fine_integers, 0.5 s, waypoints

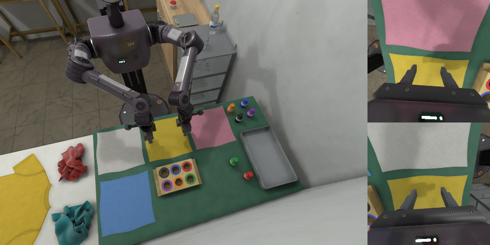R 574 -29 54, 0 0 -100, -99 11 0, 62. L 602 169 53, 0 0 -100, 99 -14 0, 62. Base. Camera 1009 -29 996, -42 20 -89, 37 93 3
57445,-2889,5365,20884,-23413,-36,6200,60242,16950,5301,-23668,-20607,46,6183,0,0,0

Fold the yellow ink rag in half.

57631,-2964,5165,20597,-23708,21,5900,60353,16690,5101,-23669,-20632,32,5883,1,0,0
